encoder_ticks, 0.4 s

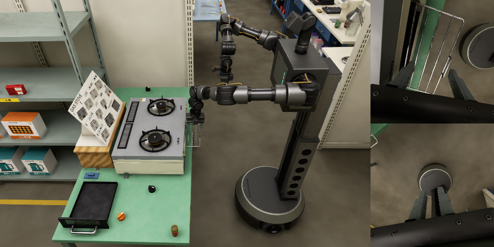R joints 107 26 -108 126 -70 11 24, 408 -162 1116, -8 4 -100, -27 -96 -1, 23. L joints 88 -1 -118 58 -63 10 67, 616 71 968, 5 0 -100, -100 -9 -5, 70. Torso joints 887. Base. Camera 582 1348 2120, 5 -76 -65, -100 -4 -4
3267,2344,816,3479,1255,2169,2325,23,3046,2037,705,2705,1328,2164,2814,70,887,0,0,2048

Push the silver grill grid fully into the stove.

3266,2343,815,3479,1256,2168,2325,23,3036,2108,764,2907,1333,1951,3151,70,888,0,0,2048
